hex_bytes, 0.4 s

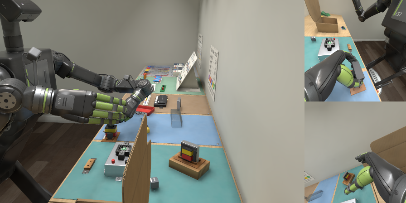R -123 215 602, 52 41 75, 85 -11 -52, 96, tips 15 -12 123, 21 106 124, 4 106 125, -13 107 122, -28 104 102. L -189 450 1046, -70 71 7, 9 -1 100, 59, tips 14 -8 124, 23 -82 125, 7 -83 125, -11 -43 56, -22 -42 51. Base. Camera 551, 0 33 94, 100 0 0

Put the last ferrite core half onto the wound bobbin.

8008008008008008000008008008008008008008008008008008008008008008007EA8238757FD7EA7D689D800800800800800800800800800800800800800800800800800800
